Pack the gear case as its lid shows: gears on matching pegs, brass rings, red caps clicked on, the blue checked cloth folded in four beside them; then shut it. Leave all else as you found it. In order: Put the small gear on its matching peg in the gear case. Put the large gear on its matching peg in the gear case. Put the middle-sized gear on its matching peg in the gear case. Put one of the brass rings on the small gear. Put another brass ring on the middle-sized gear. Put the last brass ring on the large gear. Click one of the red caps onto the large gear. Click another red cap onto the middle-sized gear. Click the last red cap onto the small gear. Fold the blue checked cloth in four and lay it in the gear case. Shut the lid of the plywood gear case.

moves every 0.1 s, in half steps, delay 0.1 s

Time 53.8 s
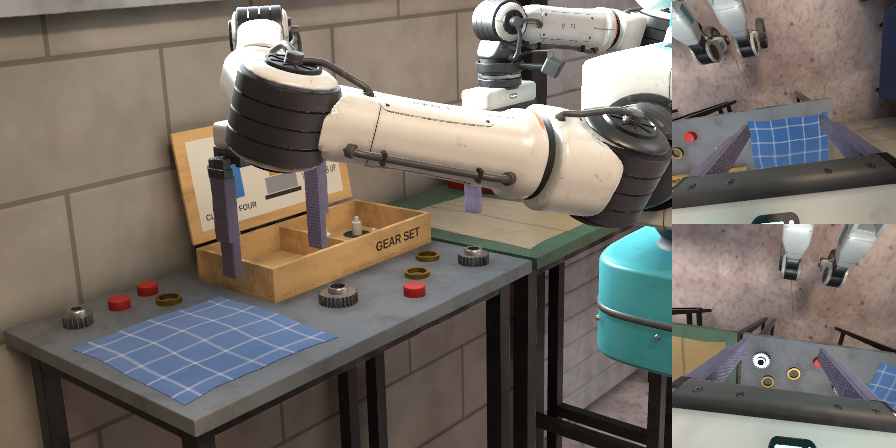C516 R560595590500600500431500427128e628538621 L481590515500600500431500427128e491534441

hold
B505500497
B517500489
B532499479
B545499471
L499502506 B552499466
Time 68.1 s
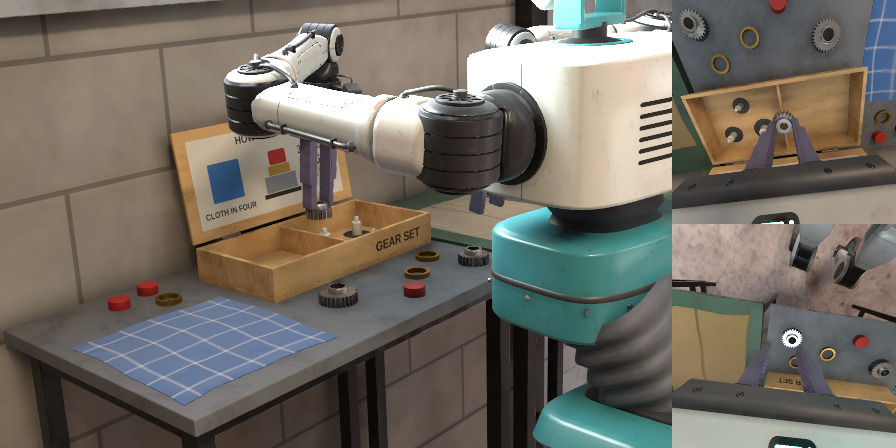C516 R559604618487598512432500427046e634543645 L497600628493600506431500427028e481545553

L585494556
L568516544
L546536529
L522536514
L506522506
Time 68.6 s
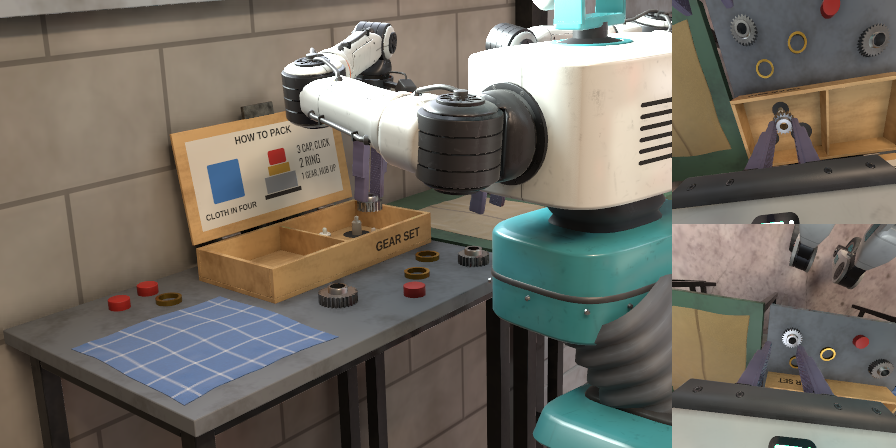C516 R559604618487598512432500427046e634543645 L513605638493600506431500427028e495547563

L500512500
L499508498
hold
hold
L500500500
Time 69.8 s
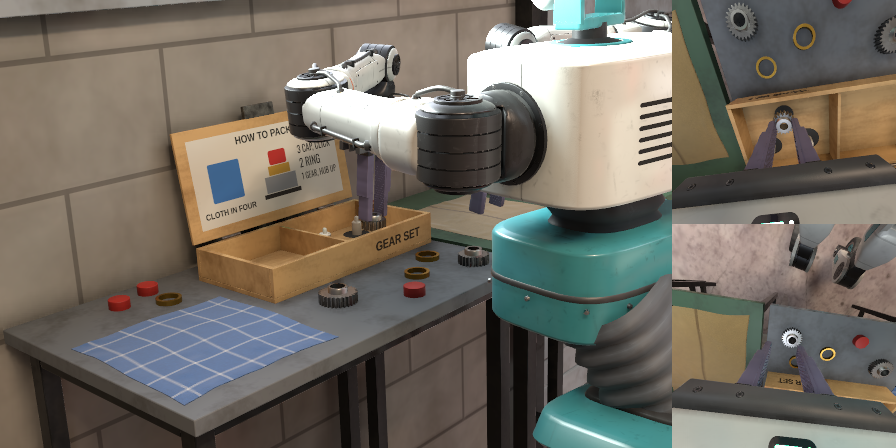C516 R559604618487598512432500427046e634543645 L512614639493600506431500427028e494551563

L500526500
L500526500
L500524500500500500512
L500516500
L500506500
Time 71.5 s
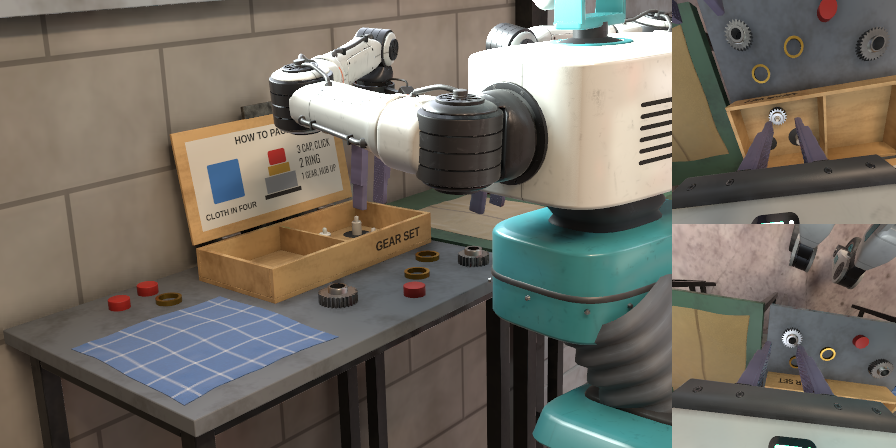C516 R559604618487598512432500427046e634542645 L510605629493599507430500429040e484547556

L475516401497508499500
L475518401497508499500
L475518401497508499500
L475518401497508499500
L476518403497508499500
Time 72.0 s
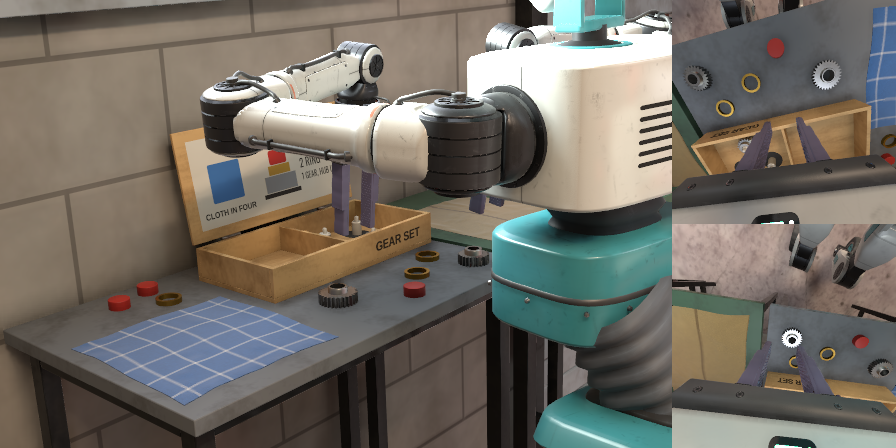C516 R559604618487598512432500427046e634543645 L503609602493599508424500435045e466550535

L476518403497508499500
L476518403499508498500
L479522418499506498500
L484526436497504499500e485508438
L491524465e493502468
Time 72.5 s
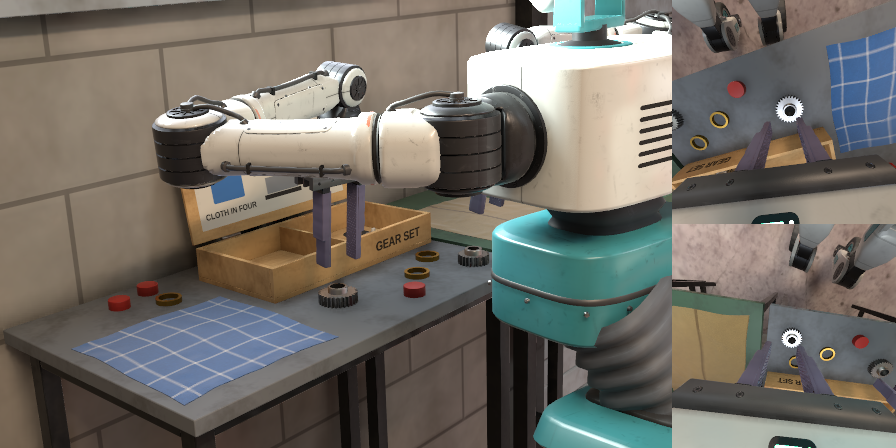C516 R559604618487598512432500427046e634543645 L497614579494600508420500440045e458554512

L499518488
hold
hold
hold
L502514496
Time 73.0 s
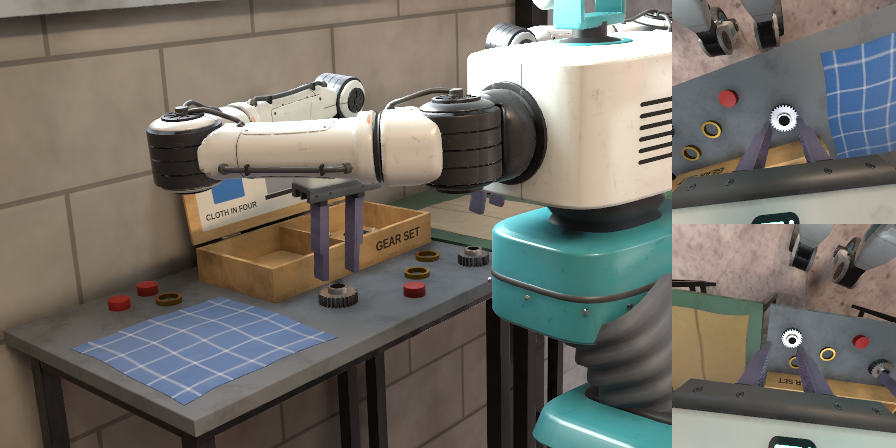C516 R559604618487598512432500427046e634542645 L497616577494600507420500440045e457554511

L503526493
L503528493
L503526498
L500516500
L500504500
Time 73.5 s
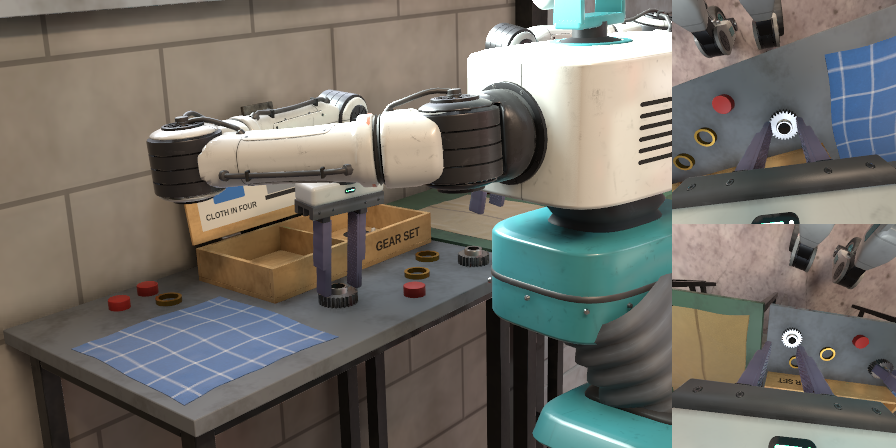C516 R559604618487598512432500427046e634542645 L497623576494600507420500440045e457557511

hold
L500500500500502500460
L500500500500502500460
L500500500500500500460
hold
hold
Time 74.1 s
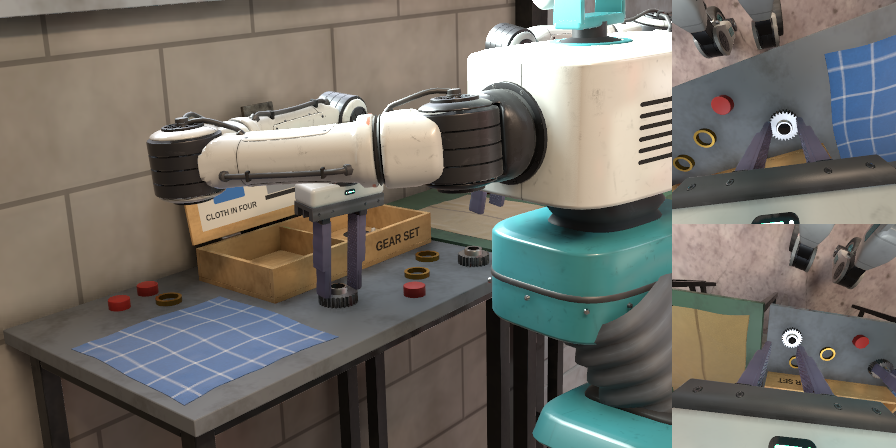C516 R559604618487598512432500427046e634542645 L497623576494600507420500440035e457557510

L500500500500500500471
L500496500
L500480500
L501456504
L499432517
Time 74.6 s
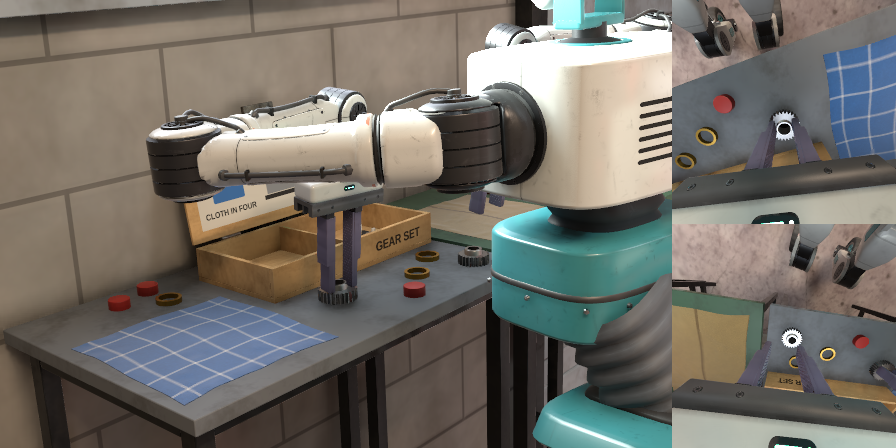C516 R559604618487598512432500427046e634542645 L498618576495600507420500440029e457556511

L496418534
L494428559
L492452582
L491476595e527480573
L490490600e532486573
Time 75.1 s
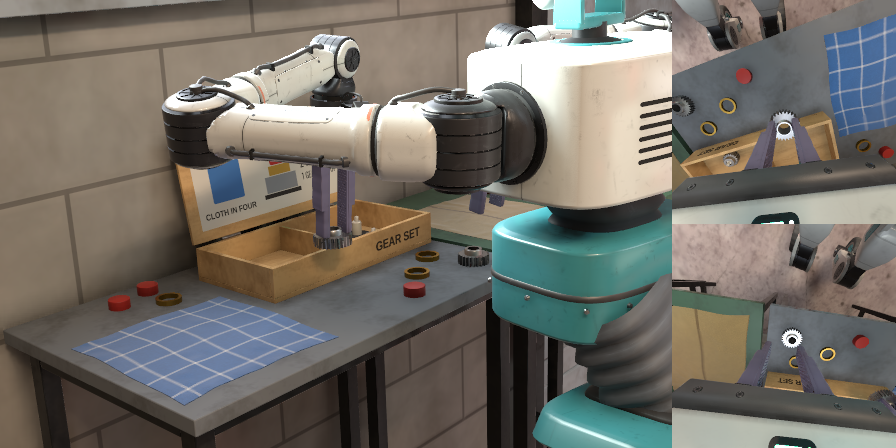C516 R559604618487598512432500427046e634542645 L496603594495600506420500440029e462548526

L488498602e536494572
L489500603e543498575
L489500603e549494573
L490500600e555494572
L489500599e564492570
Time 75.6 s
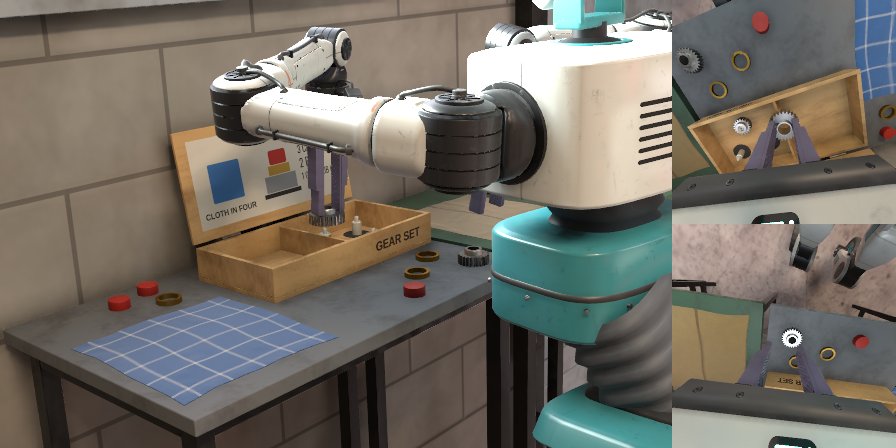C516 R559604618487598512432500427046e634542645 L493603622495600506420500440029e475547547

L489500599
L490506586
L492514570
L493518540
L496518515
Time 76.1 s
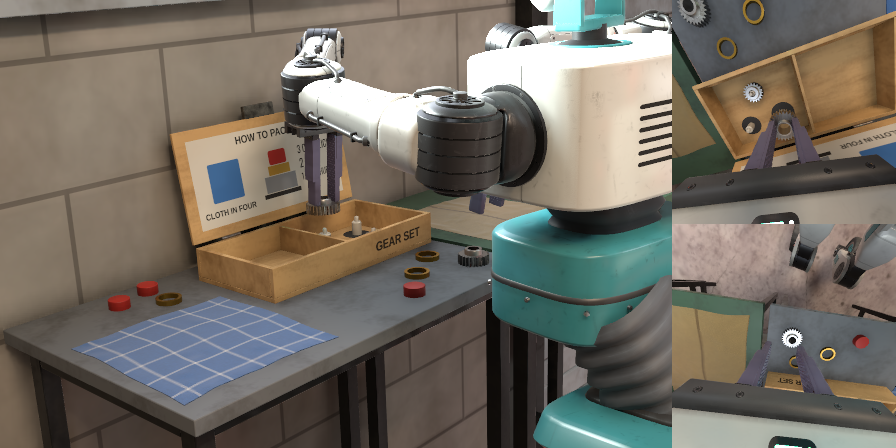C516 R559604618487598512432500427046e634543645 L491606643495600507420500440029e495547563

L494514502
L497510499
hold
hold
hold
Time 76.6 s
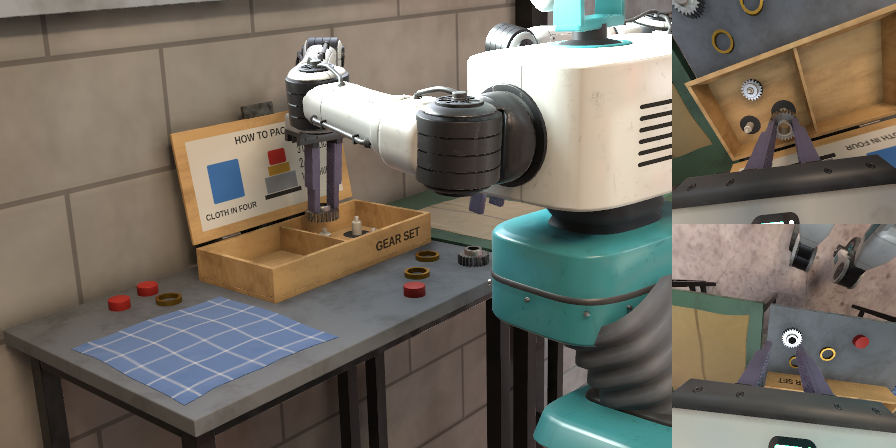C516 R559604618487598512432500427046e634543645 L491608643494600507420500440029e494548563

L504510495
L506522491
L503528493
L501526497
L502526499
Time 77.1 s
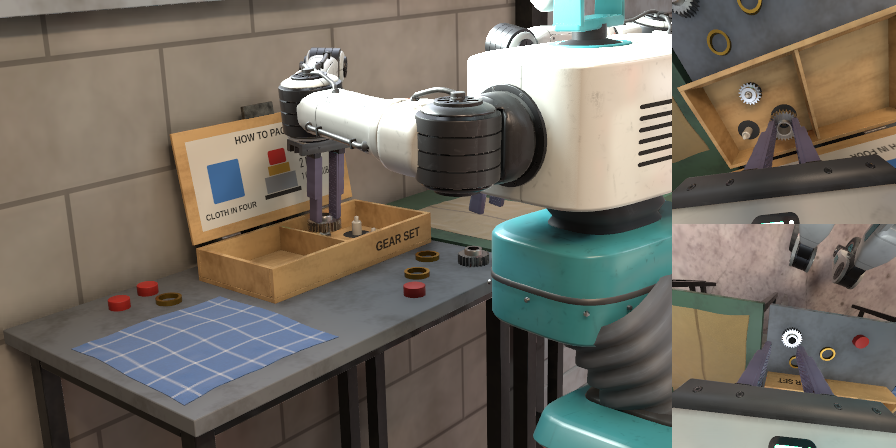C516 R559604618487598512432500427046e634543645 L492614642494600507420500440029e492551562

L500526500
L500526500
L500526500500500500511
L500516500
hold
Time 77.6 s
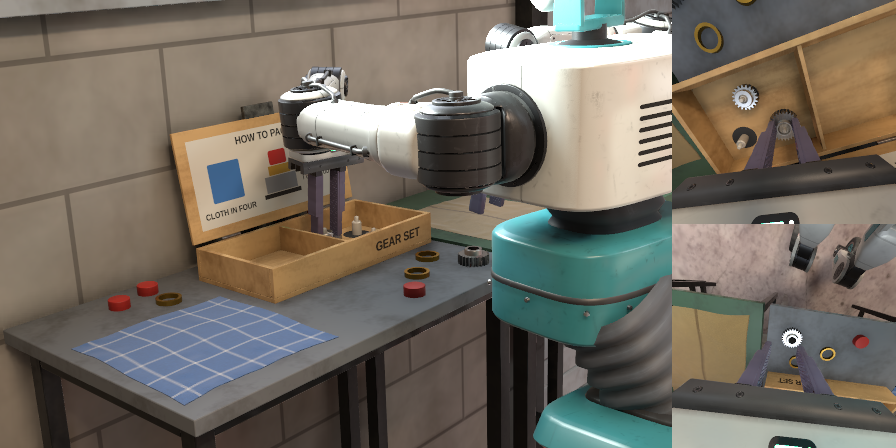C516 R559604618487598512432500427046e634543645 L492621642494600507420500440029e492555562

L500500500
hold
hold
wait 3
R489514498 L500480500
R478530496 L500456500
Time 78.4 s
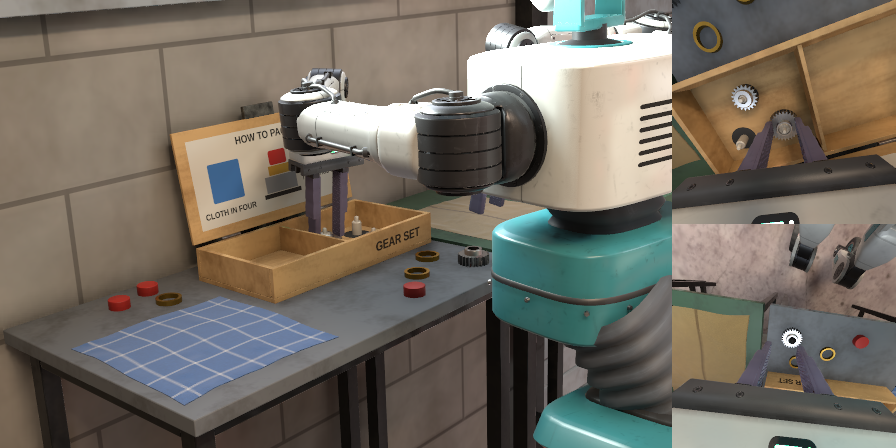C516 R559605618487598512432500427046e633543645 L492620642494600507420500440040e492554562

R472544494 L500430500e504458502
R475550495 L498416494500500500516e501450502
R485538496 L482420476e477458484
R494520499 L464438454e450470464
L451468437e431488443
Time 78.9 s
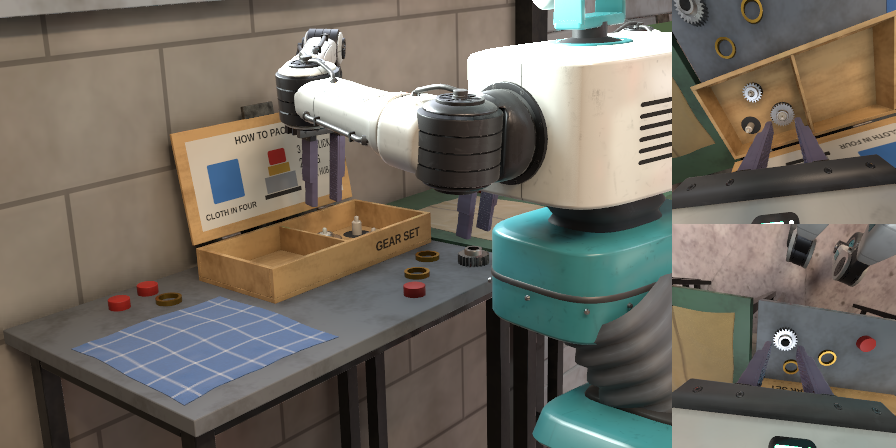C516 R553615616487598512432500427046e627548646 L489601638494600507420500440054e486544557

R500502500 L443498425e424504433
L440510420
L440512420
L441512422
L439512423
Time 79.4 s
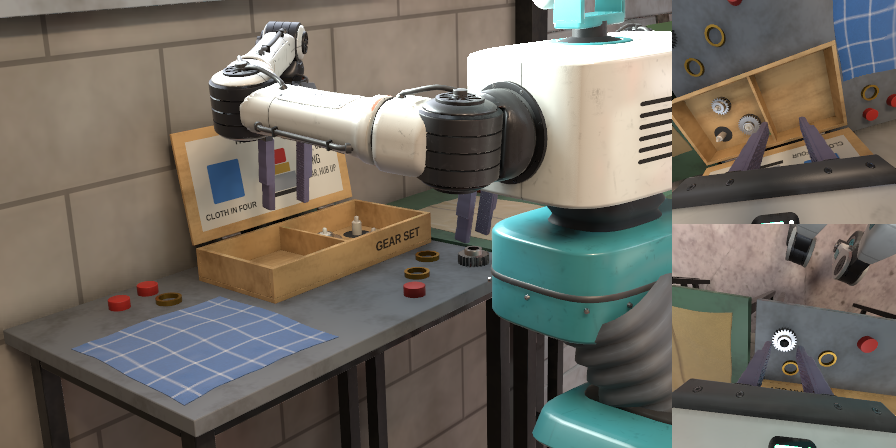C516 R553616616487598512432500427046e627548646 L473600617494599508420500440056e467547536

L441512422e461508423
L441512422e467502421
L442510423
L445510428
L457508447
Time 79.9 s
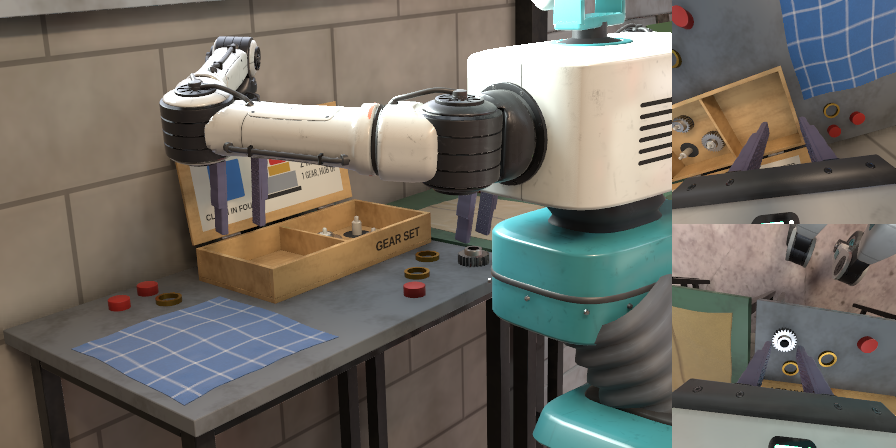C516 R553616616487598512432500427046e627548646 L456603595494600508420500440056e458549514

L472504466
L487502484
L497500495
L500500500
hold
R500502500
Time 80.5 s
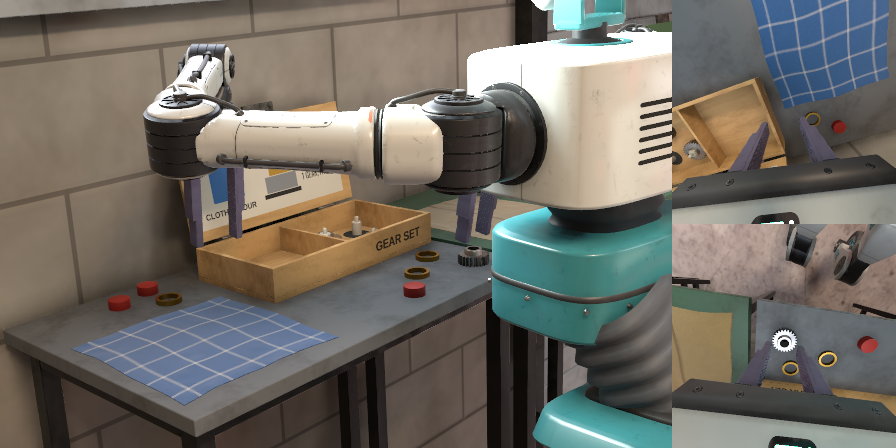C516 R553616616487598512432500427046e627548646 L451604589494600507420500440056e457550510

R500514500
R500526500
R500528500
R498524501
R500514500
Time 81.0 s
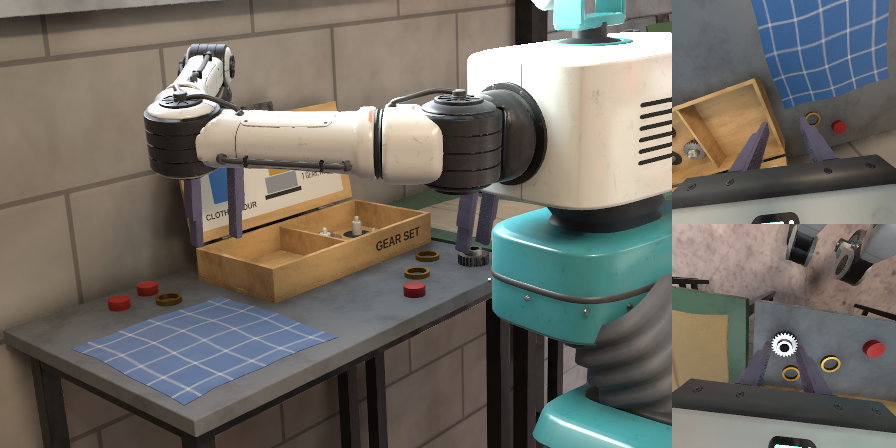C516 R553622617487598512432500427046e627551646 L451604589494600507420500440056e457550510

hold
hold
R500500500500500500460
R500500500500500500460
R500500500500500500460
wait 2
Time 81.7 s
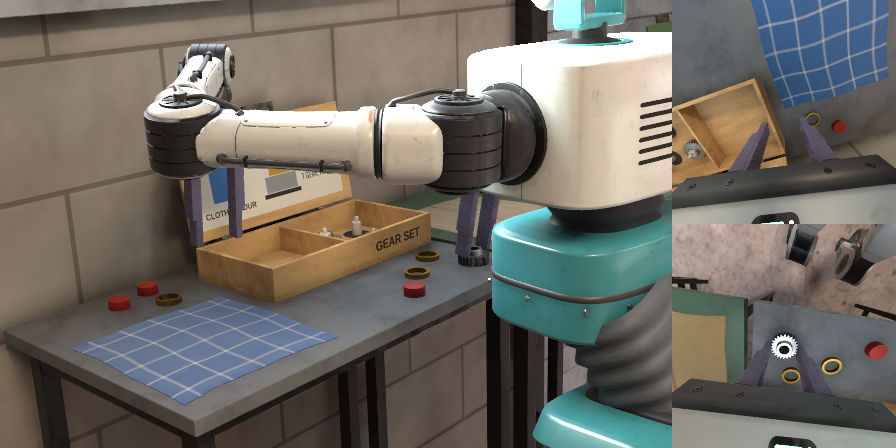C516 R553622616487598512432500427029e627551646 L451604589494600507420500440056e457550510

R500500500500500500471
R500496500
R498476501
R492452506
R476432521e488460496
R458422538
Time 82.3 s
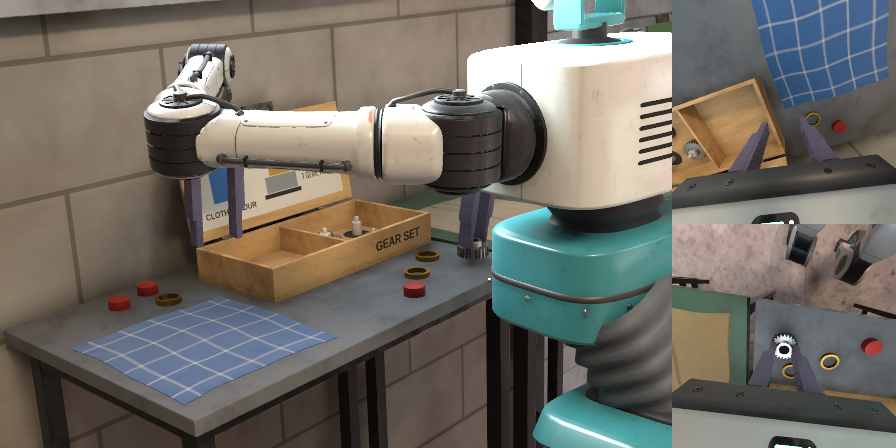C516 R552615618487598512432500427029e626546645 L451604589494600507420500440056e457549510

R438440555
R427468568
R420484575
R417492574
R417494574
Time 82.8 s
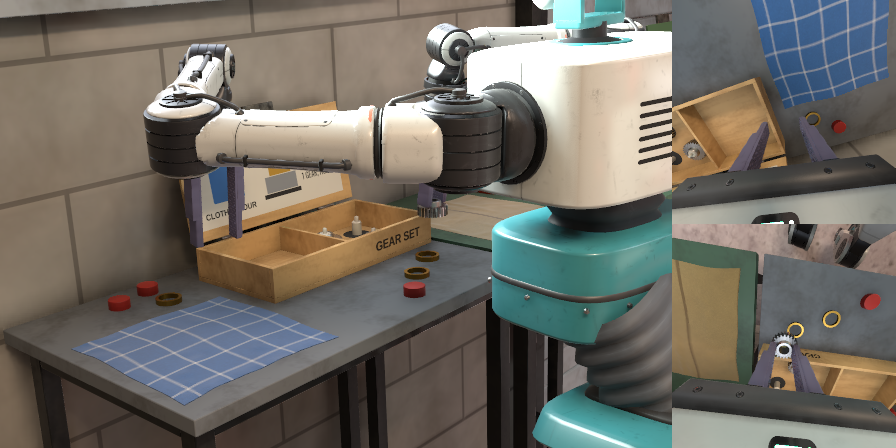C516 R533604635488599511432500427029e613543643 L451604589494600507420500440056e457549510

R417496577
R417496577
R420496575
R429504567
R443512552
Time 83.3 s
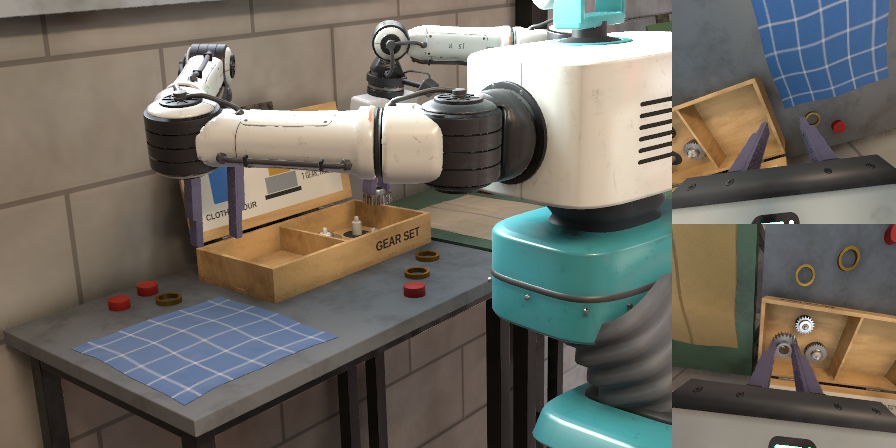C516 R511603655488599511432499427029e591544635 L451604589494600507420500440056e457549510

R468516531
R489516512
R499514503
R502510499
hold
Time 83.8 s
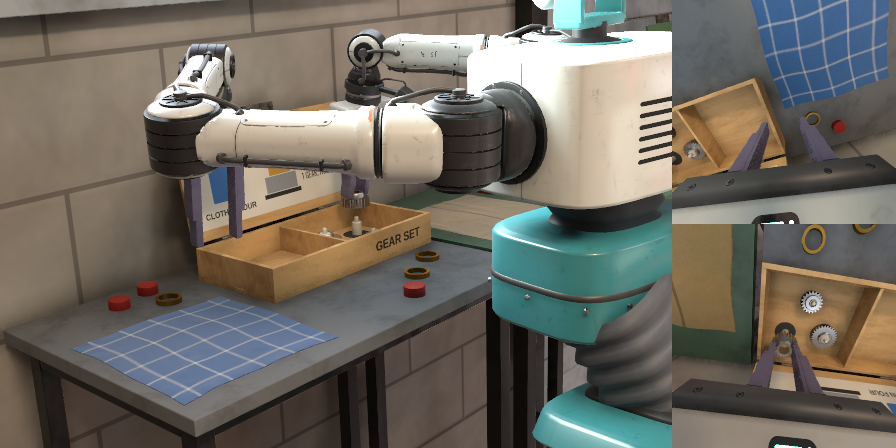C516 R505607661487598512432500427029e586546632 L451604589494600507420500440056e457549510

R500500500
hold
hold
R500512500
R500524500
R500528500
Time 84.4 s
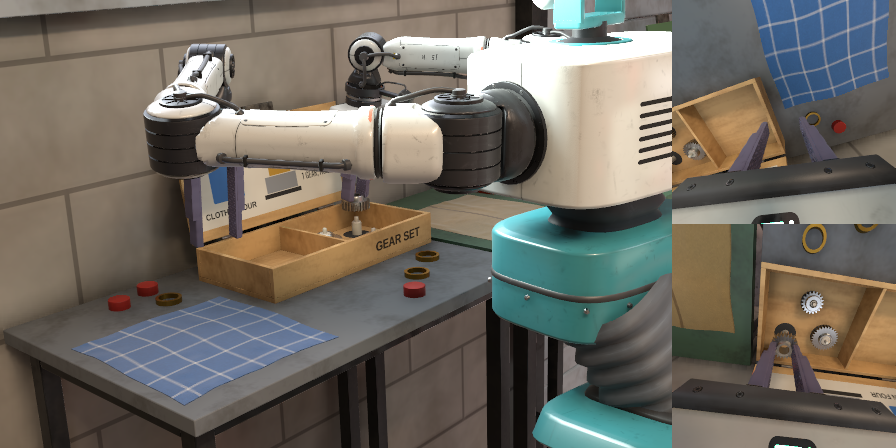C516 R505609661487598512432500427029e586548632 L451604589494600507420500440056e457549510

R500526500
R500526500
R500526500
R500526500
R500524500500500500512
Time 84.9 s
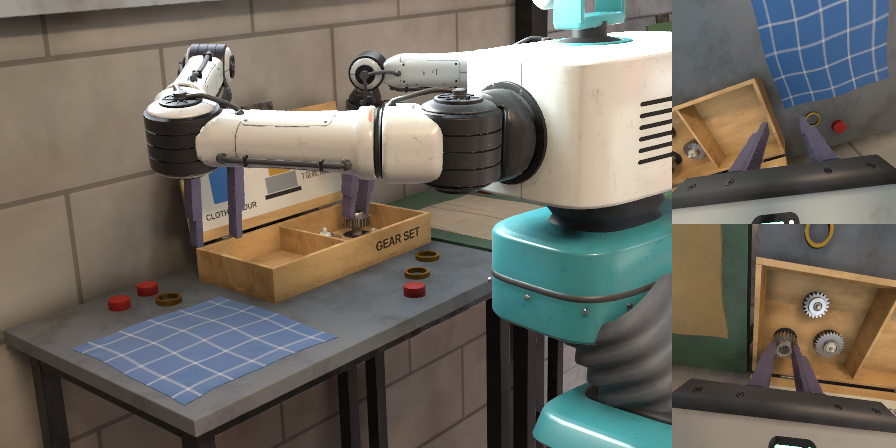C516 R505617661487598512432500427029e586552632 L451604589494600507420500440056e457549510

R500514500
R500506500
hold
hold
hold
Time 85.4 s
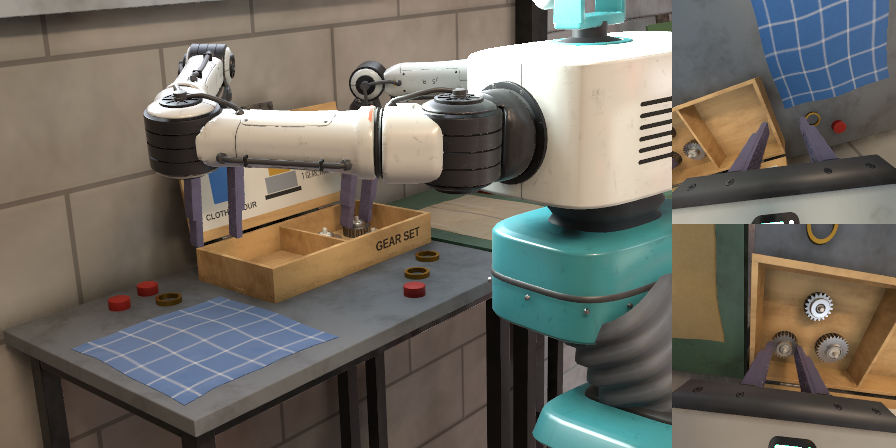C516 R505620661487598512432500427041e586553632 L451604589494600507420500440056e457549510

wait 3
R500482500
R502460499
R507436493
R515426483499500498516
R534448461497500495500
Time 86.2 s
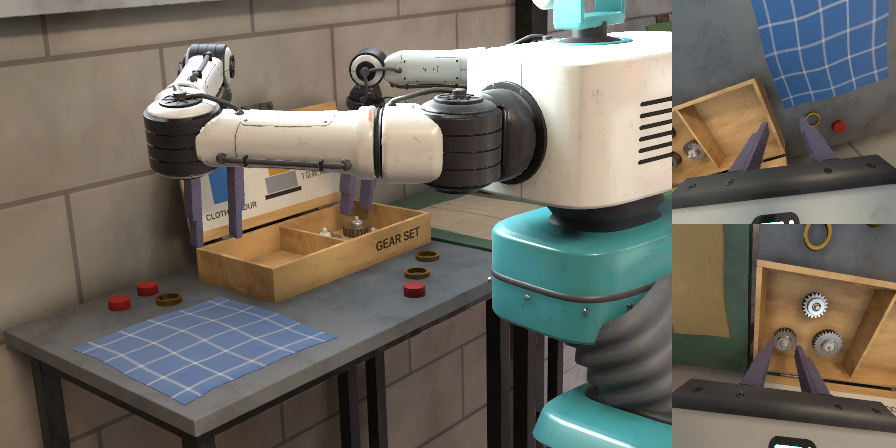C516 R506610659487598512432500427041e588546633 L451604589494600507420500440056e457549510

R552478437493500493500
R560500428492502491500
R563512425492500491500
R563516425492500491500
R563518425490500492500
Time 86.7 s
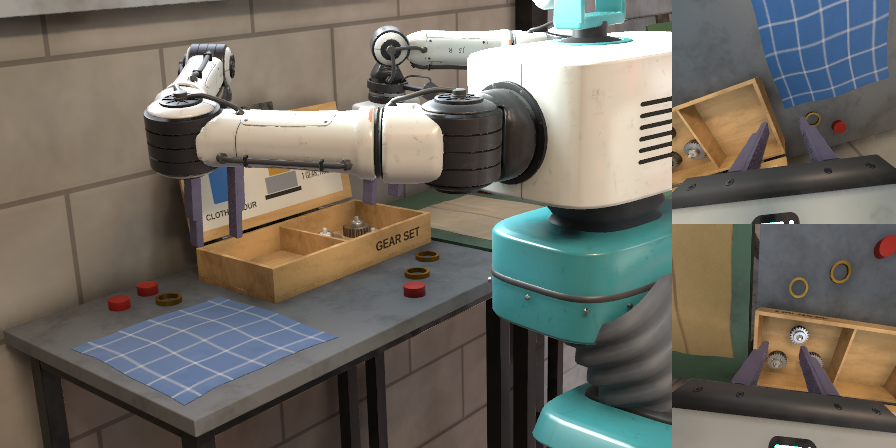C516 R521606642493600507432500427057e601545640 L451604589494600507420500440056e457549510

R561526426489500491500e532504512
R558536432491500489500e526508509
R538550453
R519558475
R508544490
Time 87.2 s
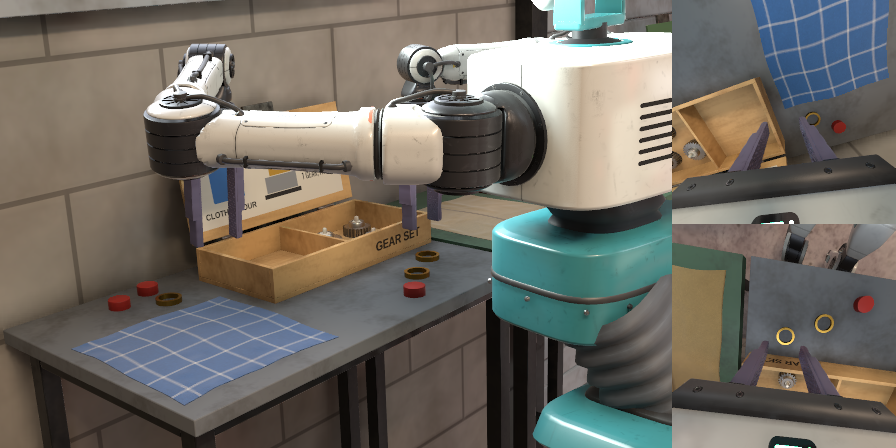C516 R534616625499600501432500427057e608549642 L451604589494600507420500440056e457550510

R502524496
hold
R500502500499500498500
hold
hold
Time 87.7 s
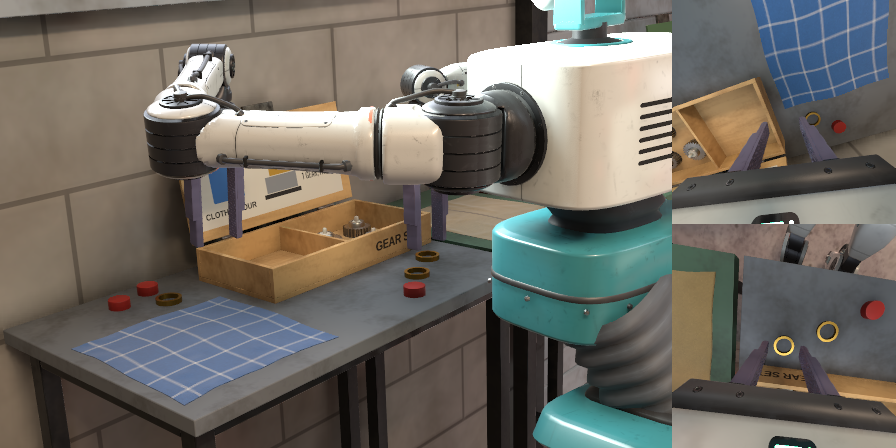C516 R535621624500600500432500427057e608551642 L451604589494600507420500440056e457550510

R500514500
R500526500
R500528500
R498524501
R500514500
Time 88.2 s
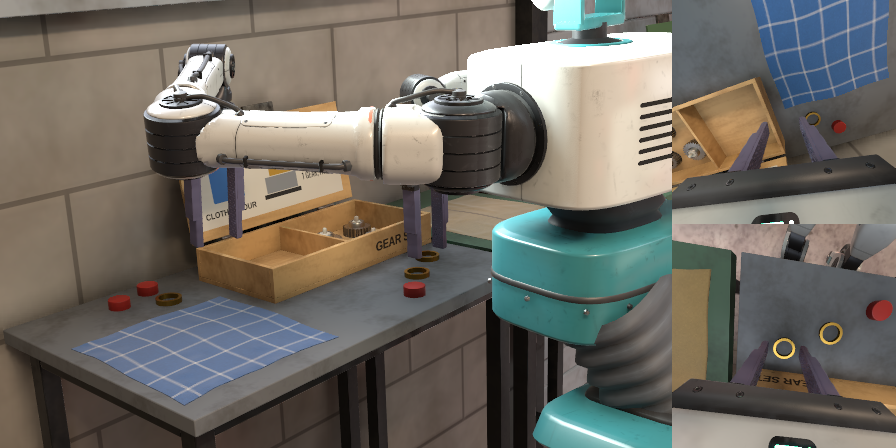C516 R535626624500600500432500427057e607554642 L451604589494600507420500440056e457550510

hold
hold
R500500500500500500460
R500500500500500500460
R500500500500500500460
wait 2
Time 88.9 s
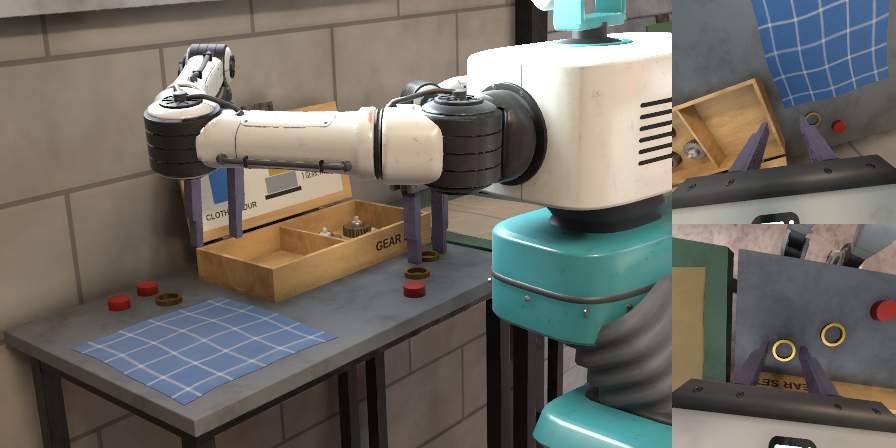C516 R535627624500600500432500427040e607554642 L451604589494600507420500440056e457550510

R500500500500500500460
R500498500
R500482500
R498462501
R497438502
R492420506
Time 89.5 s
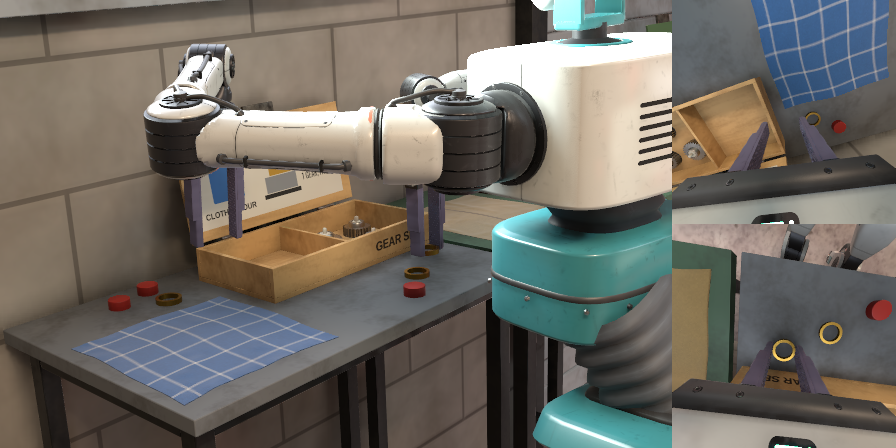C516 R535619625500600500432500427040e608550642 L451604589494600507420500440056e457550510

R469428518
R446448534
R431474544
R425496546
R432510543
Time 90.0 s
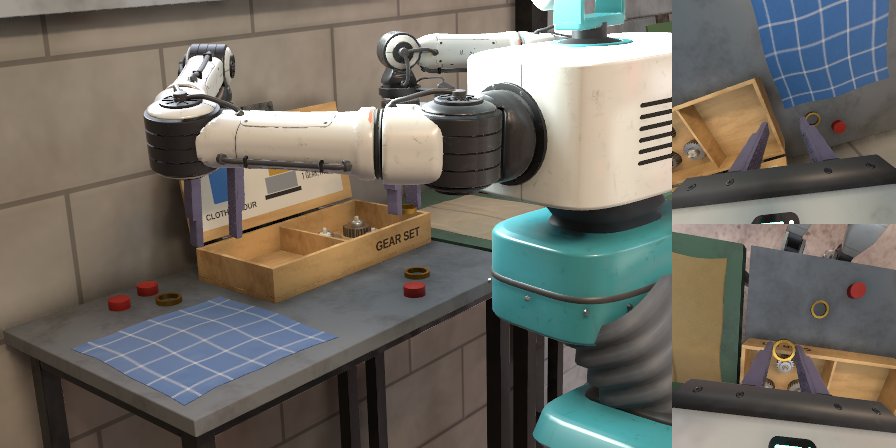C516 R522607633501600499432500427040e594545636 L451604589494600507420500440056e457550510

R447516533
R472520519
R491520508
R499516503
R500510500
